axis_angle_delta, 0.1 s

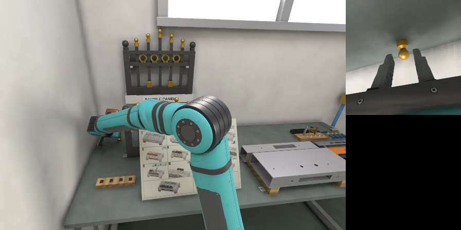R 830 188 47, 58 -41 -71, 57 82 0, 34. Base. Camera -70 323 615, 78 -44 -44, -47 -88 3

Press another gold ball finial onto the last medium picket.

position: 2.0 -1.5 -2.3
base: 0.0 0.0 0.0
